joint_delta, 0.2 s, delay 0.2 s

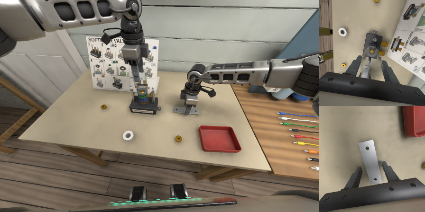R joints 86 36 -107 91 -94 71 -24, 467 -166 30, 0 0 -100, -99 16 0, 58. L joints 105 18 -99 76 -75 89 -42, 503 62 222, 0 0 -100, 99 -16 0, 57. Torso joints 426. Base. Head -3 50. Camera 117 -4 474, 64 -3 -77, -5 -100 0

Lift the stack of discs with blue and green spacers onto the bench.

R584467555513573599527510 L540653494657510514504490 T501 B500500500
